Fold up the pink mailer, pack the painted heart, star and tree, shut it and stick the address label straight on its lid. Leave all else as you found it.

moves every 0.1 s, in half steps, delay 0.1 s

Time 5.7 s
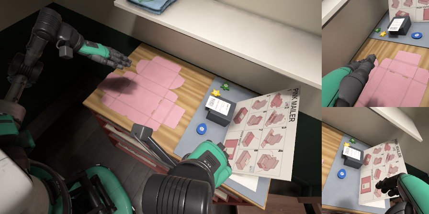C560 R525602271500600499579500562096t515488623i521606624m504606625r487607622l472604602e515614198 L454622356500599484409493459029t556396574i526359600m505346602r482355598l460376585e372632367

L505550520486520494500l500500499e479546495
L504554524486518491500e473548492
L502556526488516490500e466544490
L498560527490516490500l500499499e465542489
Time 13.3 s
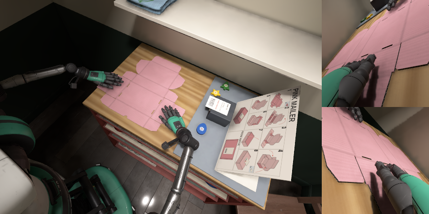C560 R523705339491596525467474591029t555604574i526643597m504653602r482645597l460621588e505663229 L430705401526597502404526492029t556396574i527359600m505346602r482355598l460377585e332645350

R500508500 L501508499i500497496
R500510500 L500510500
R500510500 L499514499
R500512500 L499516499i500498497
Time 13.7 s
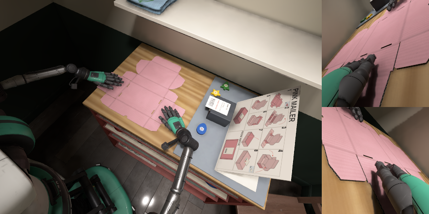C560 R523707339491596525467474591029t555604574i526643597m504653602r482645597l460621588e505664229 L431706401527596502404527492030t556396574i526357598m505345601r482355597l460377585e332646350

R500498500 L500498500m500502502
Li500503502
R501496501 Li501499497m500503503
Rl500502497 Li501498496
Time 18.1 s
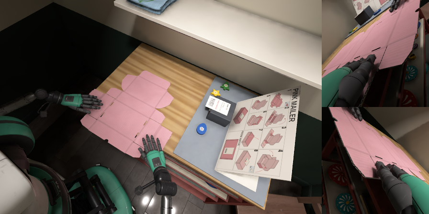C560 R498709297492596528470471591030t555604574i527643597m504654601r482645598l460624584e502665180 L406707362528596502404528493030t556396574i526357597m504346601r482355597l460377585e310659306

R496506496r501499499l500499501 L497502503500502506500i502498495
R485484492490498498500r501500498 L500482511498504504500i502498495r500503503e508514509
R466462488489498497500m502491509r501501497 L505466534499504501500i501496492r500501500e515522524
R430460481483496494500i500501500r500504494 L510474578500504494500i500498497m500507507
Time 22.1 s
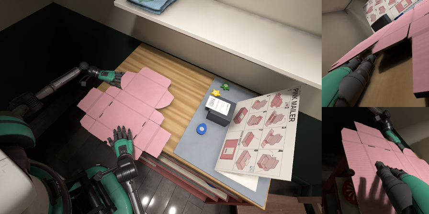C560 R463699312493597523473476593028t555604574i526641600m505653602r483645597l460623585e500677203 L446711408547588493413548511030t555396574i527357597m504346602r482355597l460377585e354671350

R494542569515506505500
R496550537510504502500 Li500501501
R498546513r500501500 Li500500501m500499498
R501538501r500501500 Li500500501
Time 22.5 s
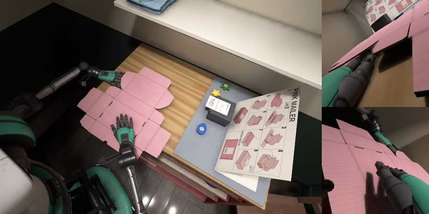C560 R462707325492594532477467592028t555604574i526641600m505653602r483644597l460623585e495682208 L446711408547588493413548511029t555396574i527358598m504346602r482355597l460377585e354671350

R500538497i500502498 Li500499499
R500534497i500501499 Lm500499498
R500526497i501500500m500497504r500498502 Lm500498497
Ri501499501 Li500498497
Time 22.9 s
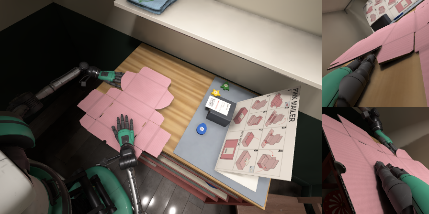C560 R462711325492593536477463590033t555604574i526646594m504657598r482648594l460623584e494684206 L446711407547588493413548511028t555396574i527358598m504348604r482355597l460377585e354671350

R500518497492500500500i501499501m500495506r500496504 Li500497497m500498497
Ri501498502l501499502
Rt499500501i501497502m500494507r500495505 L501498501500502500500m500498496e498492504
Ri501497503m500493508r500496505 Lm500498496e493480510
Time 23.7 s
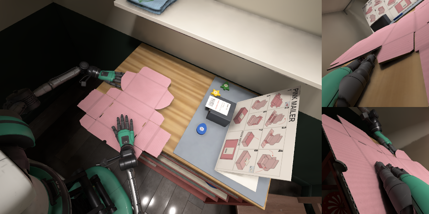C560 R462711326491593537477462590031t555604575i526645595m504655599r482646596l461622586e494684205 L446710408547588493413548511029t555396574i527356596m504349605r482355597l460377585e352666353

R502520496t499500500i502500499m500492509r500495506l500500499 Lm500498496
Ri502500498m500491510l500499501 Lm500500498
Rt501500500i501499498m500490511r500494507l500499501 Lm500500499
Rt501500500i500498501r500493508 L500498500i501500499m500498497
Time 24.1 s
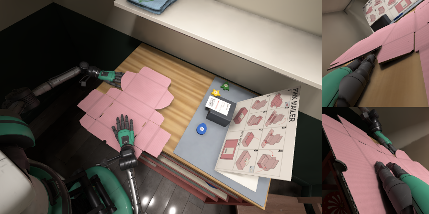C560 R462711326492593537477462590032t555604575i528646593m504656599r482647595l460622585e494684205 L446710408547588493413548511029t555396574i526356596m504349605r482355597l460377585e352666352

R502522496i500498502m500489512 L500482494500502494500m500497496
R502526496i499501500 L500464489499506487500i501499498
R502528496t501500500i499499503m500488512 L499454484498508483500
Rr501493508l500500501 L501454483498510483500
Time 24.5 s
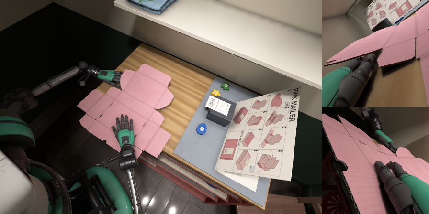C560 R462711326492592538477461589032t556604574i528645593m504656599r482647595l460622585e493684205 L446706406552585492416553513028t555396574i526357597m504349606r482355597l460377585e350666352

Rt500499500i499498503m500487513 L495458477499512487500
Rt499500500i499498503m500487514 L491464470497514491500
Rt500499500m500486514l499500501 L488470464497516494500
Rt501499501i499498504 L487476460499518496500e480484499
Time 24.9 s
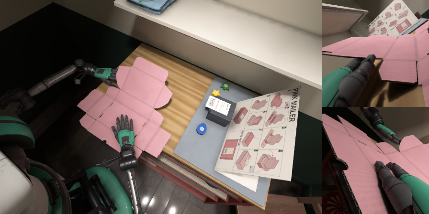C560 R462711326491592538477461589032t556604574i527645594m504655599r482647596l460623585e493684205 L445697400558580486422560519029t555396574i525356596m504349605r482355597l460377585e347665351

Rt502499501i499497504m500485514r501492508 L486484456499520499500i504499499
Rt503499501i499496506m500485515l500499502 L484490454500522500500
Rr501492508 L483498456503522503500
Rt498501500i499496505m500485515r501491509l501498503 L480502458504522507500i505501501
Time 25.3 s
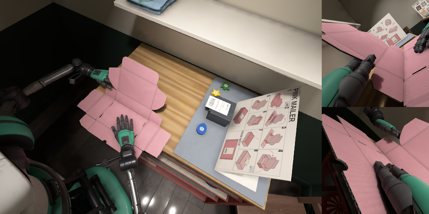C560 R462711326491592539477460589032t558603575i527645595m504655600r482646596l460623586e493684205 L441693391556579477426561530029t555396574i525355595m504349605r482355597l460377585e343662350

Rt498501500i499495505l500501499 L477504461509522516500
Ri499495506m500485515 L474502464513520523500
Rt500500499i499496505m500484515l500501498 L474500470516516529500i504502502
Rt501500500i499497504 L475502477519512529500e478440512
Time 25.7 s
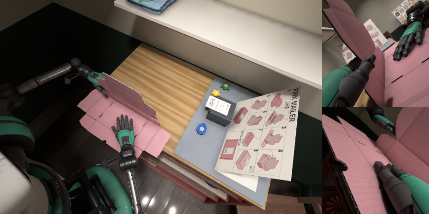C560 R462711326491592539477460589031t556604574i527645596m504654601r482645597l460623585e493684205 L436694382542587476425549544029t555396574i527355595m504349605r482355597l460377585e339655352

Rt499500500i499496505m501485514 L478502480519512529500e484438512
Ri499496504m501484514 L479502481516510526500e488442511
Re507496510 L489502488511506517500t499500500
L499502496504504504500
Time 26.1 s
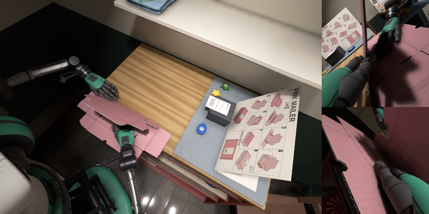C560 R462711326491592539477460589030t555604574i526644597m504654602r482645597l460622587e494684205 L430694378523596484420528554030t556397575i527354593m504349605r482355597l460377585e336644353

Ri499496504m501485514r501492508 L514500512492496486500
R502530493i500497502m501484514r501492508l500502497 L528500526481490468500t500499499i503503504
Rl500502496 L537500536477484461500t498498499i502503504
Ri500497502m501485514l500502496 L538502541478482463500t500499500i501503504
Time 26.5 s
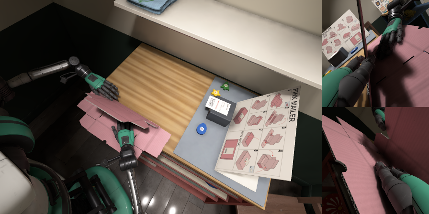C560 R462711326491592539477460589029t555604574i526643597m504653602r482644598l460621587e494683205 L434694381537590478423543547029t555396574i529356596m504349605r482355597l460377585e339655352

Ri500498501m501484514l500502496 L534502545485478473500i500502503
Ri500498500r502493508l500502497 L528500548492476483500e520526498
Ri500499499m501485514l500501498 L523500545497478491500t501501500i499501501
Ri500500498r502493508 L519506540500482497500i498504504
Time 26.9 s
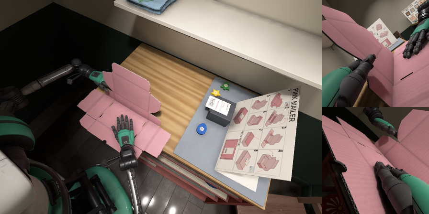C560 R462711326491592539477460589030t555604574i527644596m504653602r482645598l461622587e494683205 L441694390556580477426561530027t555396574i529358600m504349605r482355597l460377585e344663351

Ri500498500m501484515r501493507l499501498 L516510537501486501500t501500500i498499499
Rr501494507 L514510536501486501500i499497496
Ri500498501l499501497 L511506523
Rr501494506
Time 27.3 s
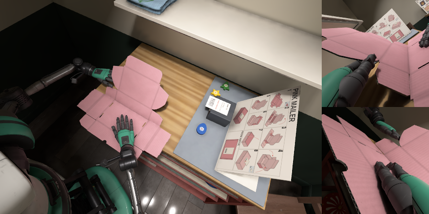C560 R462711326492592539477460589030t555604574i527643594m504654601r482646597l461622587e494683205 L444695398558580483424560522028t556396574i527358599m504349605r482355597l460377585e347664351

Ri500499502m501483516r501492508l499501497
Rr501492508l499501496 Li500499499
Ri500499502m501483516
Ri500498503r501494506l500501497
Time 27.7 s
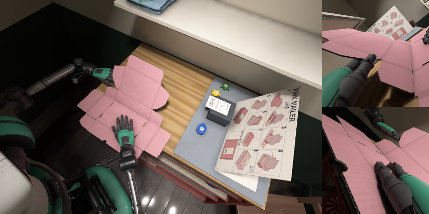C560 R462711326492592539477460589030t555604574i527643595m504653602r482644598l460622586e494683205 L444695398558580483424560522028t556396574i527357597m504349605r482355597l460377585e347664351

Rr501494505l500500501 L501502501
Rr501494505l500501501 L501502504
Ri500498503r501495504l500500502
Rr501496503
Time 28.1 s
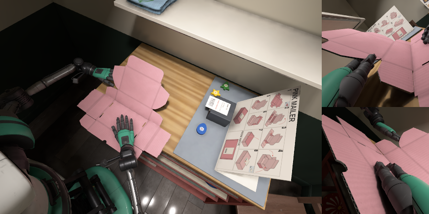C560 R462711326492592539477460589029t555604574i527643596m504653602r482644599l460624584e494683205 L445695399558580484424560522028t556396574i527356596m504349605r482355597l460377585e347664351

Ri500497505r501497502 L501502501
Ri500498503r501498501
R502516493i500498503r500499500 L487502510
R500490494i500498502r500500499 L460504527
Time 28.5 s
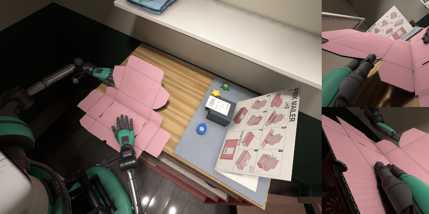C560 R462711326491592539477460589030t555604574i527644597m504653602r483645598l460623586e494683205 L444696399558580483424560522028t556396574i527356596m504349605r482355597l460377585e347664351

R502464493r500501497 L437504541
R502446487490496498500i500501500m501485513r500503494 L427502542500500503500
R505454465497490497500i500502498m500490508r500504495 L417494529504502510500e474464505
R511482427507482496500m500505496 L407476503509508522500
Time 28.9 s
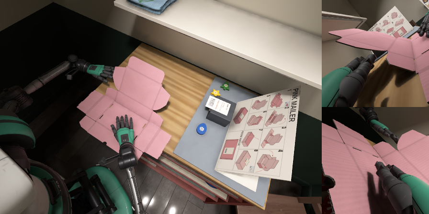C560 R462702324491594534475465590021t555604574i527643598m505638617r483644599l460623586e498679205 L431696407557580484423559523028t556396574i527356596m504349605r482355597l460377585e344661352

R514506404511476495500m499512489 L409460476513514532500e434432491
R511514404511474495500m499513489r499502498 L425454455513516537500e443458480
R511514413510476496500m499509492 L436454450514516539500e457496469
R511514413511474498500m500506494r499502497 L438448446517516542500e464508468
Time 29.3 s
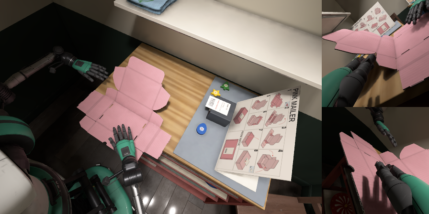C560 R464703305489591540460459582028t555604574i527644597m505649607r483645598l460623586e502668183 L412688401536592488414538535028t556396574i527356596m504349605r482355597l460377585e332652348

R511516407511474498500m500503496r500502498 L437444441517516544500
R513516403513474496500m500501499r500500499 L471444431519514537500
R514514401513472496500m500500499r500499501 L525448424519510526500
R511510430511478498500m500499500 L566458424518504513500
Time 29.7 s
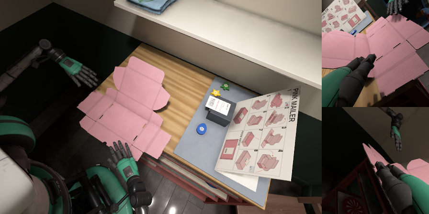C560 R467706286483587546444453569029t555604574i527644597m504652605r482646596l460623586e499656165 L403677389509600499412508547028t556396574i527356596m504349605r482355597l460377585e327653343

R505504470m500501498 L587466432517500503500
L594470436516500499500
L595472438514500498500e515450530
Rm500501499 L566480454510500496500
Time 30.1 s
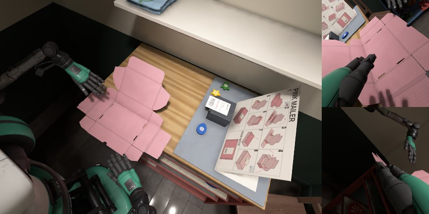C560 R468706279481586548439451563029t555604574i527644597m504653603r482645597l460623586e498654163 L421670374505599512413498549028t556396574i527356596m504349605r482355597l460377585e330646348

L529492478
R499500499
hold
hold
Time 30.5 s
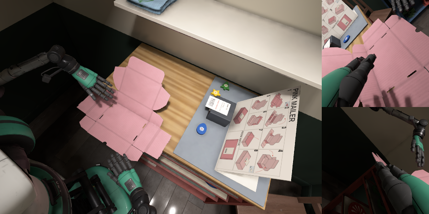C560 R468706279481586548439451563030t555604574i527644597m504653602r482645597l460623586e498654163 L427668370506599515413498549028t556396574i527356596m504349605r482355597l460377585e330643349

hold
hold
R499500499 L501498499
R499500499
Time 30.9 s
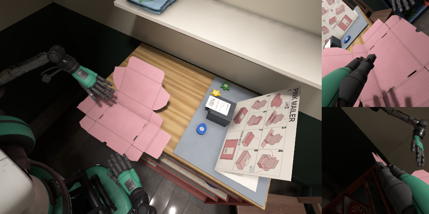C560 R468706279481586548439451563030t555604574i527644597m504653602r482645597l460623586e498654163 L427668370506599515413498549028t556396574i527356596m504349605r482355597l460377585e330643349

hold
hold
hold
Le506514500
Le511530500
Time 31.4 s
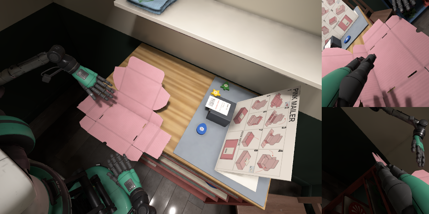C560 R468706279481586548439451563030t555604574i527644597m504653602r482645597l460623586e498654163 L427668370506599515413498549028t556396574i527356596m504349605r482355597l460377585e331644349

Le514536500
Le516538499
Le518542499
Le523546498
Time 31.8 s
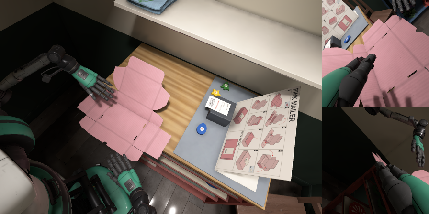C560 R468706279481586548439451563030t555604574i527644597m504653602r482645597l460623586e498654163 L427668370506599515413498549028t556396574i527356596m504349605r482355597l460377585e334653349

Le526544498
hold
hold
hold
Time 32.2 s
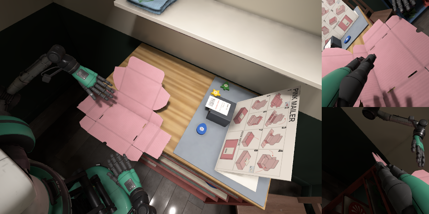C560 R468706279481586548439451563030t555604574i527644597m504653602r482645597l460623586e498654163 L427668370506599515413498549028t556396574i527356597m504349605r482355597l460377585e337658349

Li500501501m500498498
Lt511509506i497506507m500503503r500502503
Lt522535522i493517516m499549522r501526519l501510509
Lt512565540i490525520m500594505r504577517l507545520
Lt477587545i491531520m502597466r507598480l516577499
Lt445582530m503558448r507574450l517570469
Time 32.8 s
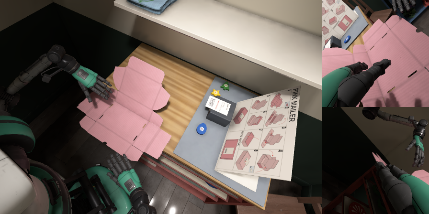C560 R468706279481586548439451563030t555604574i527644597m504653602r482645597l460623586e498654163 L427668370506599515413498549026t576440603i519376615m504422623r485409620l465405602e337658349

Lt446557511i498513506r504529452l506540459
Lt471529499r501504478l505510473
Lt491512497m500500497l504500490
R497508497501502499500 L507500493t494504499l502499496
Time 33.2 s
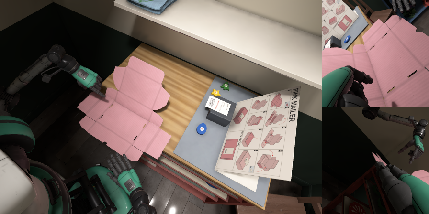C560 R468706279481586548439451563030t555604574i527644597m504653602r482645597l460623586e498654163 L427668370506599515413498549069t520510624i515395624m506456575r490460567l477462563e337658349

R488540487508508500500 L542508469r500500499
R478572480517512501500 L575516446500502500500e520460530
R475588474521514499500 L588520433e537464536
R479582484520514501500 L588522433e560502532
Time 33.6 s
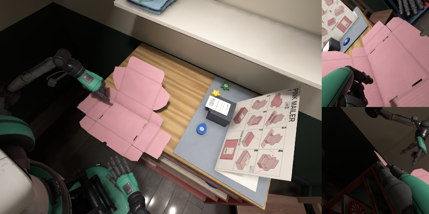C560 R464717276483582555443446562030t555604574i527644597m504653602r482645597l460623586e491660159 L438671362506599515413498549072t515512623i515395624m506456574r490460566l479461560e341652354

R498552516513510499500 L584530437500502497500
R516518549507504499500 L575540446
R524494560 L548560466
R522484556 L522574482
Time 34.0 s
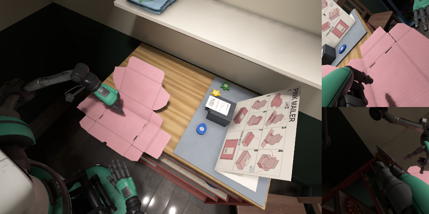C560 R465725282487576563447441561030t555604574i527644597m504653602r482645597l460623586e488670163 L454678350506599515414498550071t515512623i515395624m506456574r490460566l479461560e354660357

R520476547 L504572493
R514476536e526496528 L500560497500502500500
R509484519 L500546500
L500530500
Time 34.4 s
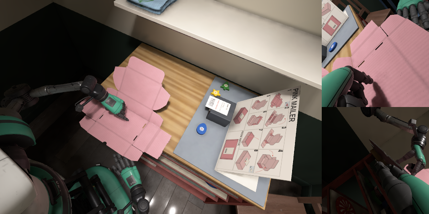C560 R469721291487577563447441561030t555604574i527644597m504653602r482645597l460623586e492670169 L456693349506599515414498551071t515512623i515395624m506456574r490460566l479461560e352664354

L497518500
hold
Li502500500
hold
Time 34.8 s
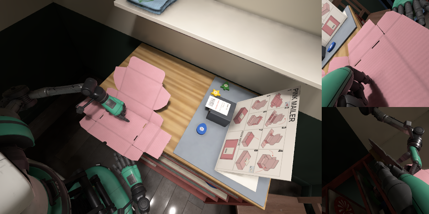C560 R469721291487577563447441561030t555604574i527644597m504653602r482645598l460623586e492670169 L456694349508599514414500551072t514512623i513394623m506456574r490460566l479461560e351663354

Lt502500500i503500501
Rr501500499 Lt502500500
R501500504
Lt502501500i503501501
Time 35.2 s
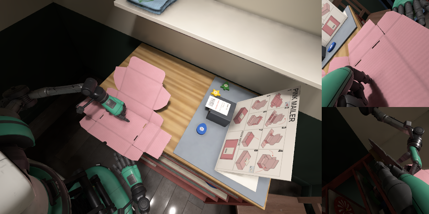C560 R469721291487577563447441561030t555604574i527644597m504653602r482644598l460623586e492670169 L456694349508599514414500551072t514512623i514393623m506456574r490460566l479461560e351663354

Rr500501500 Li504502501
R501498501r499500501 L500514500501500504500
Rr499500500
Rr499501498 Lt502500500i503503502
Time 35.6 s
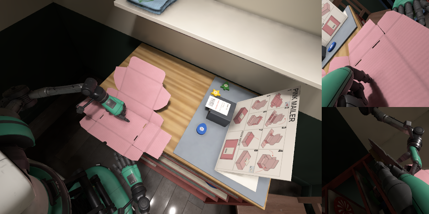C560 R469721291487576563447441561030t555604574i527644597m504653602r483644598l460623586e492670169 L456694349509599514414500551073t515513623i515393623m506456574r490460566l479461560e351663354

hold
L497516500i503503502
Lt502500500
Lt503500500
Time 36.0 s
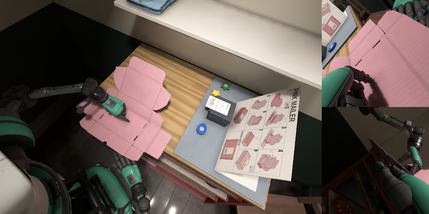C560 R469721291487577563447441561030t555604574i527644597m504653602r482645597l460623586e493670169 L456694349509599514414500551073t515513623i515393623m506456574r490460566l479461560e351663354

hold
R506482503502500493500r499501499 L497518500i504503501
R513456507506498480500 L497522500
R522438515509494469500l500499501 L497524500498500504500i504503502
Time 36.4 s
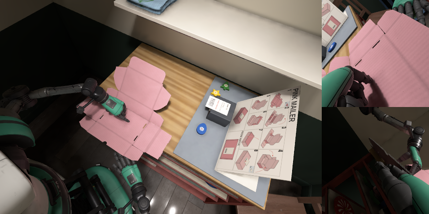C560 R470719291490577563444443560030t555604574i527644597m504653602r482644598l460621587e494668169 L456694349509599515414500551073t515514622i515394624m506456574r490460566l479461560e351663354

R529428525512492464500l499503496 L496524501t503498501
R533426535507492463500l498506492 Lt504496501
R536426541498494463500l495510488e547450530
R535432544487498468500l494512486e547454541 Lt505496501
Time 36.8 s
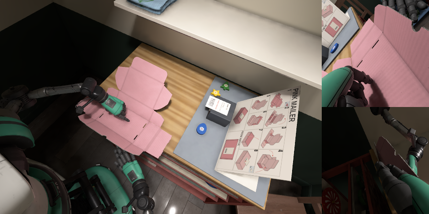C560 R478706295506574567428457555030t555604574i527644597m504653602r482646597l467612597e502659172 L456692349510598514414502550074t514515622i514395624m506456574r490460566l479461560e351663354

R531444545477504475500r501499501l491514484 Lt507495502i505502501
R531462542469508482500l493510487 Lt505496501
R533472538468510486500l495504493
R527482532469510491500r497499501l499501498
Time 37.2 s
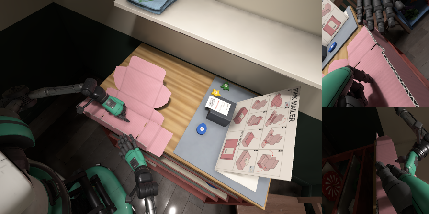C560 R484696303521582554424479561030t555604574i527644597m504653602r486646596l459624584e509654184 L456694349509599514414500550073t516513622i516393623m506456574r490460566l479461560e351664354

R520492527472512496500r496499501l501501499
R515502519480510499500r495499502l501501499 Li503505502
R508504509490506501500l501501499 Li503506502
R499504493504500502500r495498503l500500499 Lt504497500
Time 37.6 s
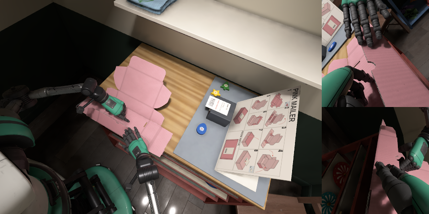C560 R488694307526588540427491568030t555604574i527644597m505654601r483647595l460624584e512654192 L456694349509599514414500550073t516512623i516392623m506456574r490460566l479461560e351664354

R488500478521492499500r497499501 Lt504496500i503507502
R480512470531488504500m498499501r499499501
R471532467536488512500r501498502l500501499 Lt502496501i503510503
R470546468533492521500m498499501 Lt504496501i503512504
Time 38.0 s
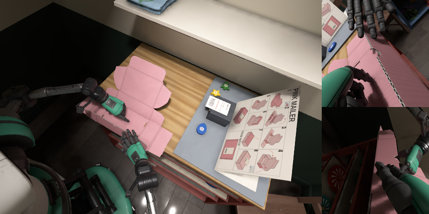C560 R484695302521581556423478560030t555604574i527644597m505653602r479645598l460622586e508654179 L456694349509599514414500551073t516512622i516392622m506456574r490460566l479461560e351664354

R470554468525498526500r502498501l500501499 Lt501495501i502514504
R479546478512502522500m501500500r503499500l500501498 Lt502495501i502515504
R495528491r503499501 Lt504495501i503516504
Rr504500500 Li503516505
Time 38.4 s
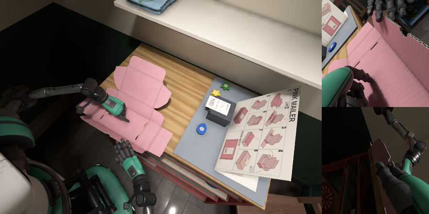C560 R477702297508572569427457553029t555604574i527644597m506653602r479645598l460623586e502659172 L456694349509599514414500550074t515513622i515393623m506456574r490460566l479461560e351664354

Rm498501499r504500499l500501499
Rm497501499r504500499
Rm496501499r504500499l499502498
R506508503m495501499r504500498l499501498
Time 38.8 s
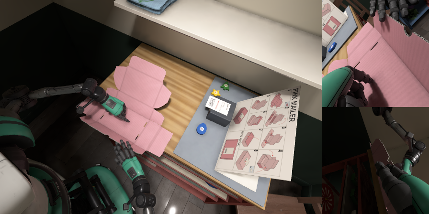C560 R477703297508572569427457553030t555604574i527644597m507653602r481645598l461623585e502659172 L456694349509599514414500551073t516513622i515394624m506456574r490460566l479461560e351664354

Rr504500498
Rm494501499r504501497
Rr503502496
Rm493501499r503502496l500502498
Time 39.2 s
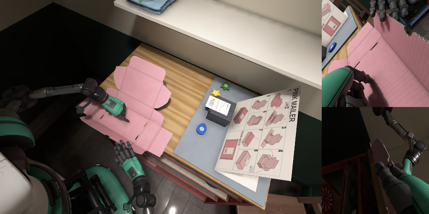C560 R477703297508572569427457553030t555604574i527644597m507654602r482647596l460622587e502659172 L456694349509599514414500551073t516513622i515394624m506456574r490460566l479461560e351664354

Rr503503494
Rm492501499r503502494
Rm492501498r503503494l500502498
Rm494501498r503502494
R513492490496502501500m496499501r502500499 Li503515504
